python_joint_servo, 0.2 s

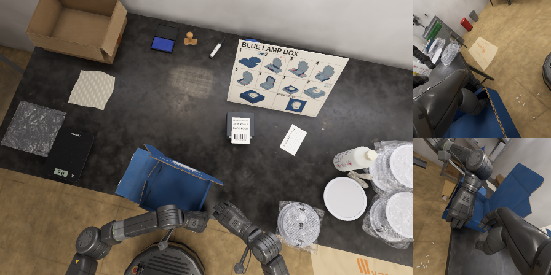R joints 84 56 -64 94 106 -64 -32, 541 -206 142, 8 15 -99, 42 89 17, 28, tips 15 26 124, 21 69 125, 4 69 125, -12 68 122, -27 71 109. L joints 72 4 -61 77 74 -79 -39, 493 -109 27, 10 6 -99, 16 98 7, 4, tips 15 -34 124, 20 -53 125, 4 -53 125, -12 -59 120, -28 -56 109. Torso joints 205. Base. Camera 601 -127 1113, 22 5 -97, 22 -98 0
right.servo_j([1.471, 0.977, -1.116, 1.636, 1.857, -1.122, -0.556])
right.gripper.move(0.028)
right.move_thumb(0.015, 0.026, 0.124)
right.move_index(0.021, 0.069, 0.125)
right.move_middle(0.004, 0.069, 0.125)
right.move_ring(-0.012, 0.068, 0.122)
right.move_little(-0.027, 0.071, 0.109)
left.servo_j([1.263, 0.074, -1.063, 1.349, 1.300, -1.376, -0.676])
left.gripper.move(0.004)
left.move_thumb(0.015, -0.034, 0.124)
left.move_index(0.020, -0.053, 0.125)
left.move_middle(0.004, -0.053, 0.125)
left.move_ring(-0.012, -0.059, 0.120)
left.move_little(-0.028, -0.056, 0.109)
torso.move(0.205)
base.move(0.000, 0.000, 0.000)

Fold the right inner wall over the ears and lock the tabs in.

right.servo_j([1.474, 0.978, -1.121, 1.632, 1.863, -1.123, -0.561])
right.move_index(0.021, 0.069, 0.126)
right.move_ring(-0.013, 0.068, 0.121)
left.servo_j([1.272, 0.043, -1.068, 1.307, 1.262, -1.351, -0.619])
left.gripper.move(0.000)
left.move_thumb(0.017, -0.051, 0.117)
left.move_index(0.021, -0.043, 0.121)
left.move_middle(0.005, -0.048, 0.122)
left.move_ring(-0.012, -0.059, 0.121)
left.move_little(-0.027, -0.056, 0.109)
